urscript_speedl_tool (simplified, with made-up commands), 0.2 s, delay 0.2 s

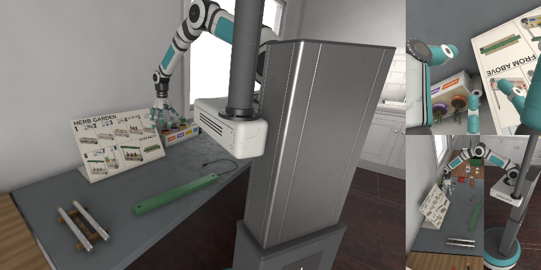R -211 343 1088, 0 100 0, -85 0 53, 77, tips 0 -46 147, 113 -37 129, 27 38 147, -27 37 147, -113 -37 129. Base. Camera 547, 1 35 94, 100 -4 0

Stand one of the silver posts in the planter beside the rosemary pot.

speedl(in_tool([0.191, -0.038, -0.011, 0.00, 0.00, 0.55]), a=5)
rq_move(159)
set_thumb([0.000, 0.012, 0.000])
set_index([0.000, 0.000, 0.000])
set_middle([-0.006, -0.008, 0.000])
set_ring([0.000, 0.000, 0.000])
set_little([0.000, 0.000, 0.000])
set_base([0.000, 0.000, 0.00])
